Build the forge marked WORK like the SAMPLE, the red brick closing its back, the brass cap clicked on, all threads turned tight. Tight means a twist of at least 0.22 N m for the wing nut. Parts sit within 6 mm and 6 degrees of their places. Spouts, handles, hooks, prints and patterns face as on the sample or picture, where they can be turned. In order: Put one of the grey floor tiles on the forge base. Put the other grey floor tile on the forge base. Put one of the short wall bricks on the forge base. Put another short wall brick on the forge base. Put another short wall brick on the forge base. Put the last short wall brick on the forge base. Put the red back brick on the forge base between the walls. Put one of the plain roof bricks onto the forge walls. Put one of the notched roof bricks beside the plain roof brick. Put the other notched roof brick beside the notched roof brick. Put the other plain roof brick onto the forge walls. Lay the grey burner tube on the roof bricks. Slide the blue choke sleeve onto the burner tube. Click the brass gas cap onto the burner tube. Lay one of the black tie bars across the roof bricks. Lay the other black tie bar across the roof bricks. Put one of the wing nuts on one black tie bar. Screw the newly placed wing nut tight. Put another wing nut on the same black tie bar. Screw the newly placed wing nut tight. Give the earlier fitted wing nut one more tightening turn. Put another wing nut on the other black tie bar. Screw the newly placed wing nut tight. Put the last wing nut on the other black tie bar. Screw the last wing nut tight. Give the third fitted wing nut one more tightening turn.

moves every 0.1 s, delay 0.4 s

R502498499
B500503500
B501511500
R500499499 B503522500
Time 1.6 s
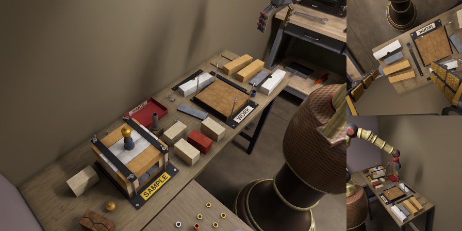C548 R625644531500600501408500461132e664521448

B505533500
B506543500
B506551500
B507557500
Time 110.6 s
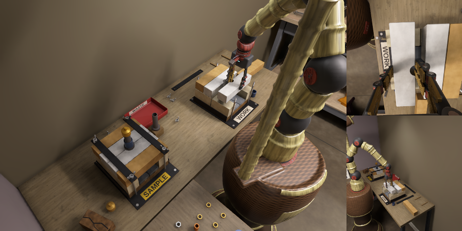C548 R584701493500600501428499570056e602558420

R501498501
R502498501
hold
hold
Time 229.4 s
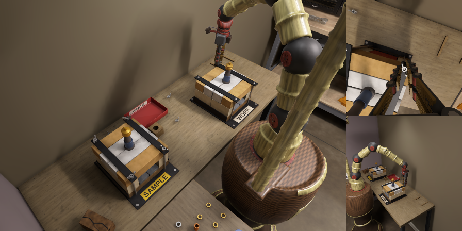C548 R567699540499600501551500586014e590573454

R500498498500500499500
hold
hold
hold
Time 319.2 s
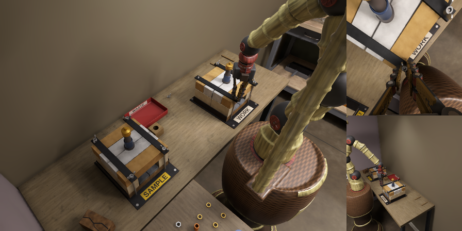C548 R580699467499600501598501478014e605554399

R501498499499563500500
R501498498499563501500
R501498498499563501500
R501498498499563501500
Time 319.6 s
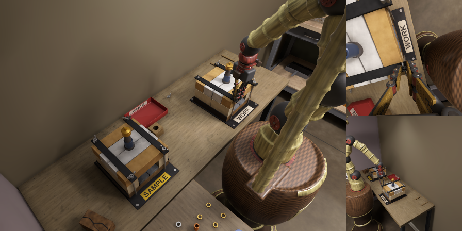C548 R580699468499600501543501410013e605554399

R500498498499563500500
R500498498499563501500
R500498498499563501500
R500498498499563501500
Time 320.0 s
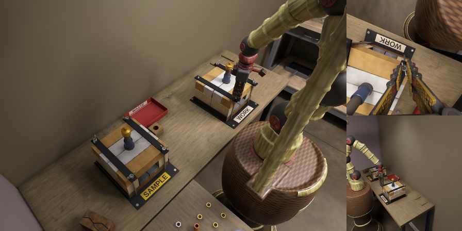C548 R580699468499600501456501410013e605554399

R500498498499563501500
R500498498499563501500
R500498499499563501500
R500498499499563501500
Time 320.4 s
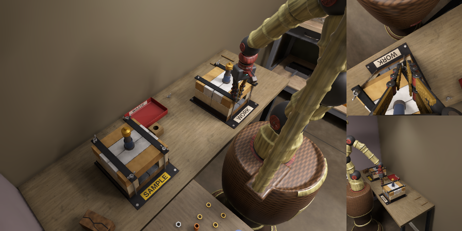C548 R581699468500600502402500478013e604554399

R500498499499564501500
R500498499500563501500
R500497499500563501500
R500497499500563500500
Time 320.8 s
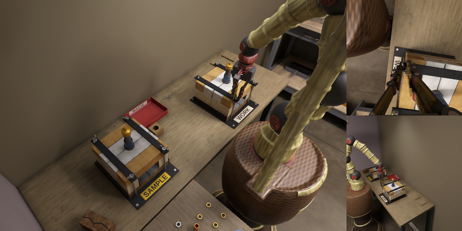C548 R581699467500600501422499563013e604554399

R500497499500563500528
R500497499500563500500
R500497499500559501533
R500497499500538501500
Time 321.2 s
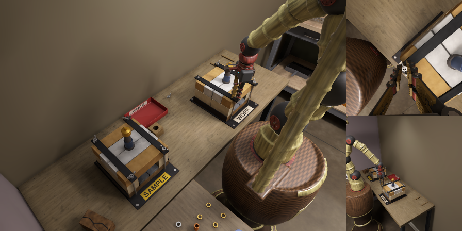C548 R580699467499600501501499600013e604554399

R501498499499515500500
R501499500
R501499501500500500500
R501499500
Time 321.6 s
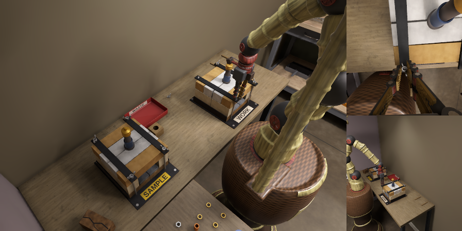C548 R580699467499600501578500563017e604554399

hold
hold
hold
R501486500
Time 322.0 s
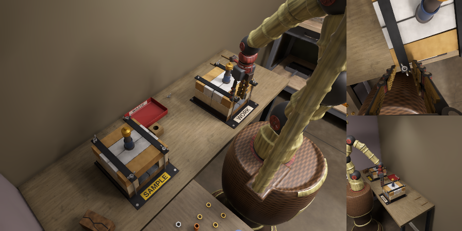C548 R580699467499600501585500552046e604554399

R498474501500498500484
R484474508500489500500
R467484517500477500500
R452494526500468500500
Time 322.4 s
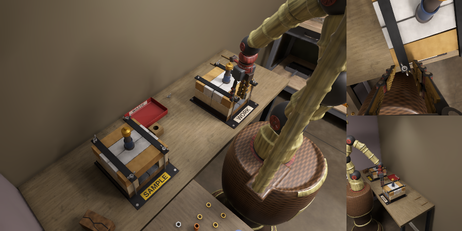C548 R580699467499600501585500552046e604554399

R445500530500463500500
R443504530500461501500
R443504530500460501500
R443504529500461502500
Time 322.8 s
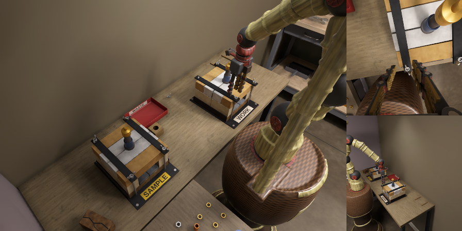C548 R574690471499600501576500565042e604553398

R443505529500461502500
R443508530501461502500
R443511530501460501500
R444517530500461501500
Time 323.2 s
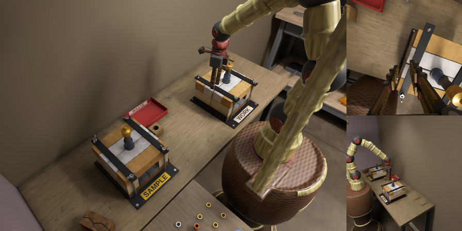C548 R550692484500600500532499595030e593556415

R445522529500462501500
R449530527501465502500
R455536524501469502500
R467542518501475502500
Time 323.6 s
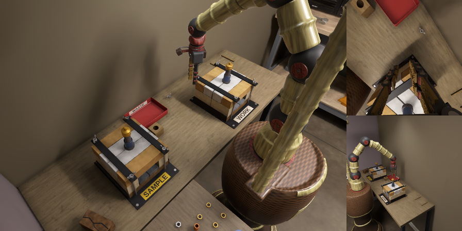C548 R526695496500600500476500597030e578563430

R476543513501482501500
R487541508501489501500
R493537505500494502500
R498531502500497502500
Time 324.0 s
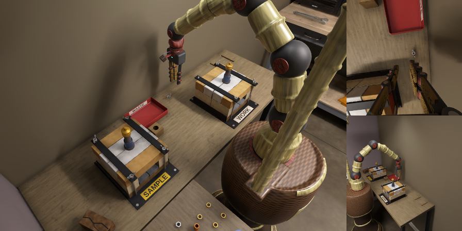C548 R504707508500600500433500574030e561576444

R501523501
R502512500
hold
hold
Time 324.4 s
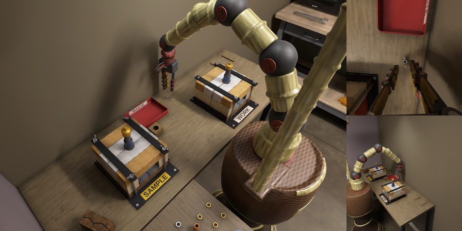C548 R496725512500600500420500560030e552588452

R501498500
R501500500
R501508500
R502516500500501500500
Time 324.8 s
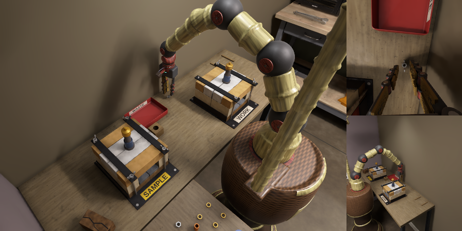C548 R496731512499600500419499559030e550592454

R502517500
R501512501
R501506500
hold
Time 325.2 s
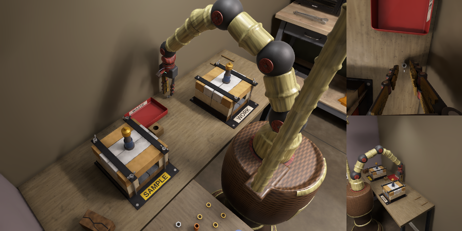C548 R496732512499600500419499559030e550592454

hold
R502497500501500500476
R502498500
R501498500500500500500
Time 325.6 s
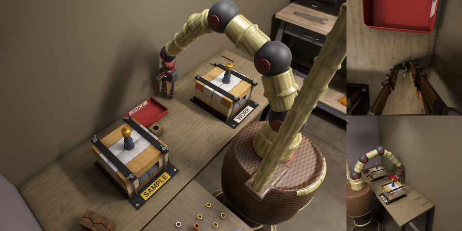C548 R496739512499600500420499560030e548596456

hold
hold
hold
hold
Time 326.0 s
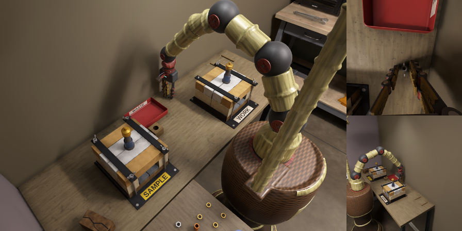C548 R496739512499600501420499560030e548596456

hold
hold
hold
hold
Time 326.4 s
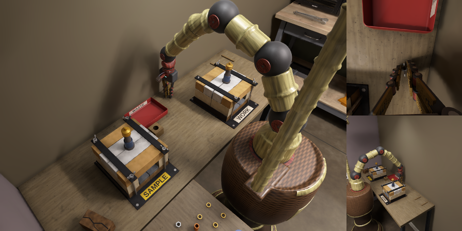C548 R496739512499600501420499560014e548596456

hold
hold
hold
hold
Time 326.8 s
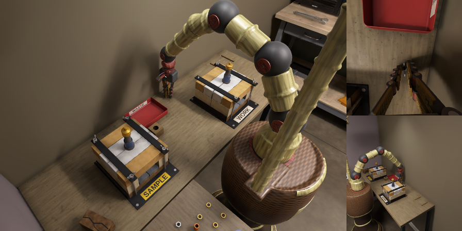C548 R496739512499600501420499560013e548596456

R502498500
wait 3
R502486499500497500500
R504475499500493500500
R508469499500483501500
R514474498500472500500
R516476497500465500500
R517476497500461499500
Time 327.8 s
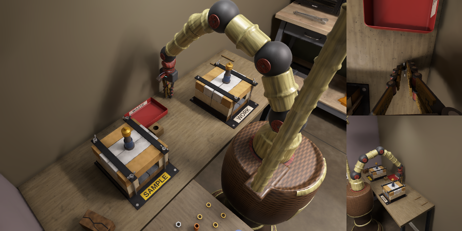C548 R497737512500600501419499559013e549595455

R517476497500460499500
R517477498500459499500
R517478497499459500500
R518478497499459500500
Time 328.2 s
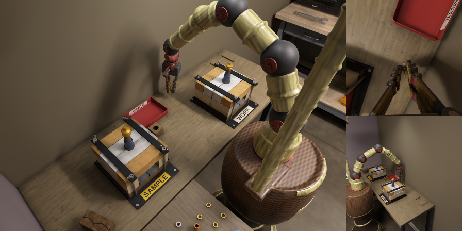C548 R501726511499600501404498527013e554587452

R518477497500460500500
R517477497501460499500
R517478497500459499500
R517479497500459499500
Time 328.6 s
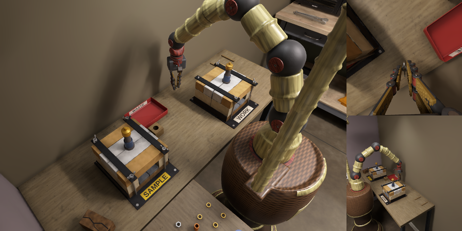C548 R507717510499600501405499469013e560580448

R517479497500460500500
R517479497500460500500
R518479497500459500500
R518480497500459499500
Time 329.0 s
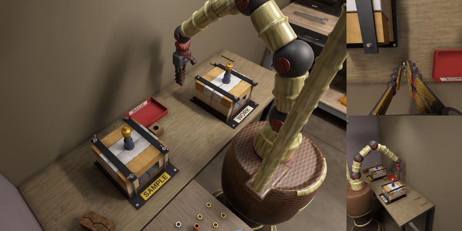C548 R514708509499600501437500422013e566574443

R517481497500459499500
R516482497500459500500
R517483497500460500500
R517484497500461500500
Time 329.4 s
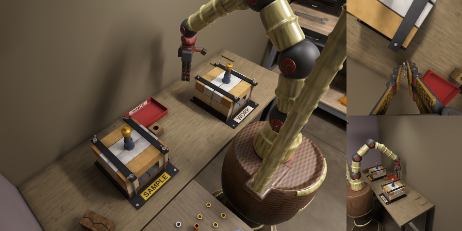C548 R521700508499600501490501400013e573569439

R516487497500464499500
R514490497500467499500
R512495498500472500500
R510499498500476500500
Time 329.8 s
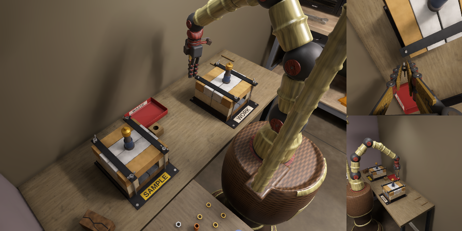C548 R528693506499600501547501412013e578565434

R508506498500482500500
R506511498500488500500
R503509499500494500500
hold
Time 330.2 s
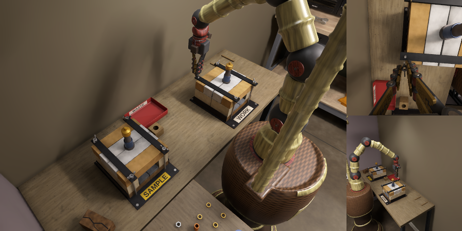C548 R533690505499600501582501443013e582562432

hold
hold
hold
hold
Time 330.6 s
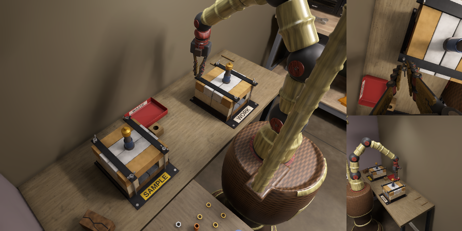C548 R535693505499600500592501460013e582563433

R503500504
R505502509
R505503511
R504502509501500500500
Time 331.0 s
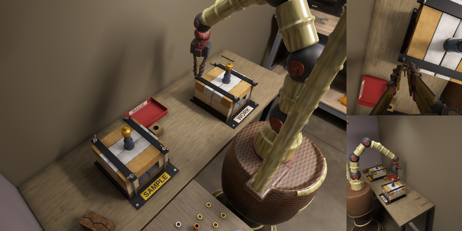C548 R535693505499600501592501460013e582563432

R503502505
R502504501
R501505499
R501504499
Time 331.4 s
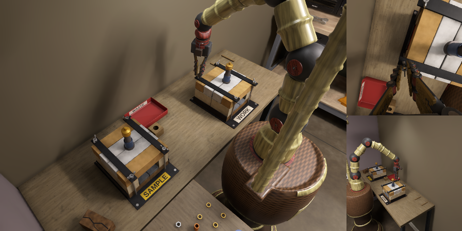C548 R537695508499600500592501460013e581564435

R500503499
R501503499
hold
hold
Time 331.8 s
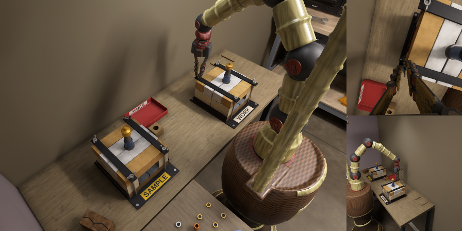C548 R537697510499600501592501460013e581565436

R501501499500524500500
R501501499500548500500
R501501499500559501500
R501501499500560501500
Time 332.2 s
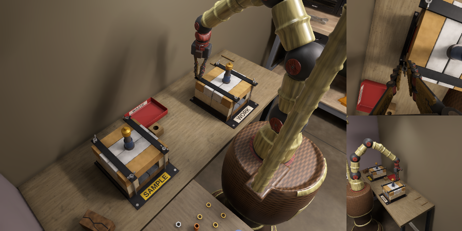C548 R537698509499600501592501460013e580565437

R501501499500560501500
R501501499500560501500
R501501499500560501500
R501501499500561501500
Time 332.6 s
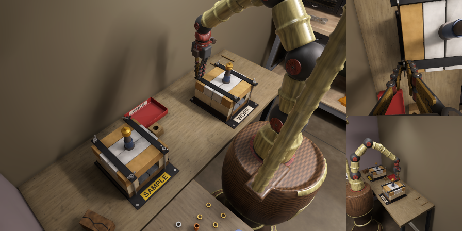C548 R537698510500600502559501419013e580565437

R501501499500561501500
R501501499500560501500
R501501499500560501500
R501501499500560501500
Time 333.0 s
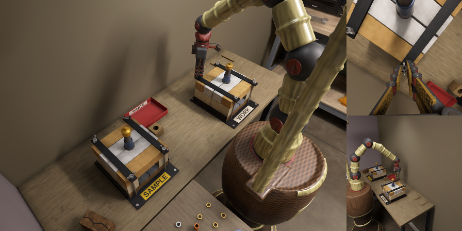C548 R537698510500600502478501402013e580565437

R500501500500560501500
R500501500500561501500
R500501500500561501500
R500500500500560501500
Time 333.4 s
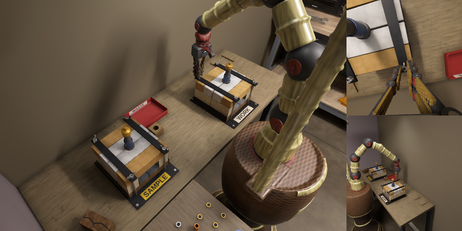C548 R537698509500600502412501452013e580566437

R501500500500560501500
R501499500501560501500
R501499500501561501500
R501498500501561501500
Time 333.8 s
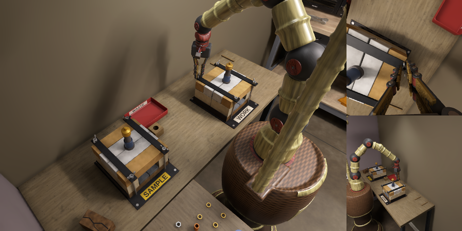C548 R537698509500600501406500535013e580566437

R501498500501560501500
R501497500501560501500
R501496500501560501500
R501496500500556500500
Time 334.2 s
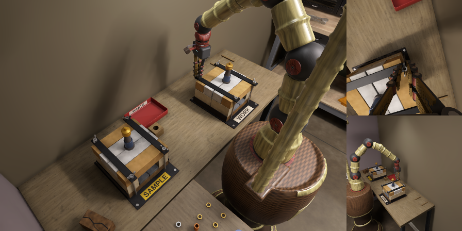C548 R537698509500600501464499593013e580566437

R501496500500536500500
hold
hold
hold
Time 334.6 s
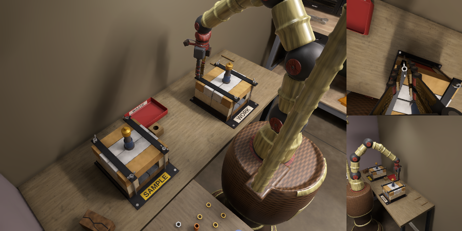C548 R537698509499600501548500588013e581566437

R501498499
hold
hold
hold
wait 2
